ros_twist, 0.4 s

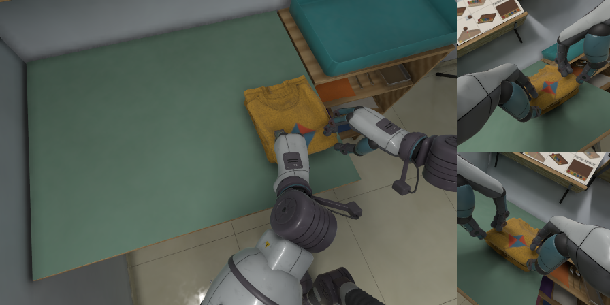R 438 -135 95, 28 19 -94, 94 14 30, 25, tips 21 35 153, 30 81 155, 6 80 155. L 434 6 95, 27 -21 -94, -93 20 -31, 25, tips 22 -35 154, 30 -80 155, 6 -80 155. Base. Camera 259 241 721, 35 -15 -93, -34 -94 2

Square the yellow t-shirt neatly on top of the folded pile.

right_twist: {linear: {x: 0.059, y: -0.006, z: 0.034}, angular: {x: 0.00, y: 0.00, z: 0.00}}
right_gripper: {position: 0.025}
right_thumb: {thumb_x: 0.000, thumb_y: 0.000, thumb_z: 0.000}
right_index: {index_x: 0.000, index_y: 0.000, index_z: 0.000}
right_middle: {middle_x: 0.000, middle_y: 0.000, middle_z: 0.000}
left_twist: {linear: {x: 0.058, y: 0.006, z: 0.036}, angular: {x: 0.00, y: 0.00, z: 0.00}}
left_gripper: {position: 0.025}
left_thumb: {thumb_x: 0.000, thumb_y: 0.000, thumb_z: 0.000}
left_index: {index_x: 0.000, index_y: 0.000, index_z: 0.000}
left_middle: {middle_x: 0.000, middle_y: 0.000, middle_z: 0.000}
cmd_vel: {linear: {x: 0.000, y: 0.000}, angular: {z: 0.000}}
